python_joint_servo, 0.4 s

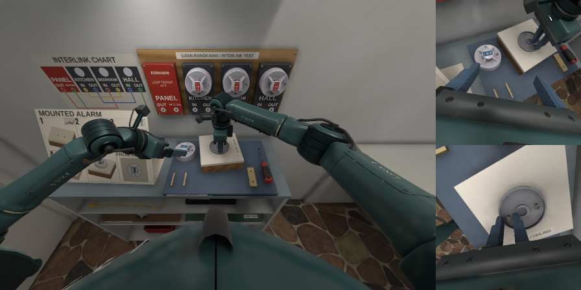R joints 74 7 -78 62 -109 91 -32, 542 -17 901, 0 0 -100, 100 -8 0, 18. L joints 34 52 -36 129 -127 69 20, 463 155 994, 56 -42 -71, -59 -81 2, 105. Torso joints 420. Base. Head -1 45. Camera 111 -1 1350, 71 -1 -71, -1 -100 0
right.servo_j([1.286, 0.116, -1.366, 1.080, -1.900, 1.588, -0.562])
right.gripper.move(0.018)
left.servo_j([0.588, 0.914, -0.625, 2.243, -2.217, 1.202, 0.357])
left.gripper.move(0.105)
torso.move(0.420)
base.move(0.000, 0.000, 0.000)
head.move(-0.009, 0.785)

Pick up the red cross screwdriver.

right.servo_j([1.275, 0.226, -1.316, 1.236, -1.875, 1.568, -0.504])
left.servo_j([0.589, 0.913, -0.626, 2.244, -2.218, 1.204, 0.358])
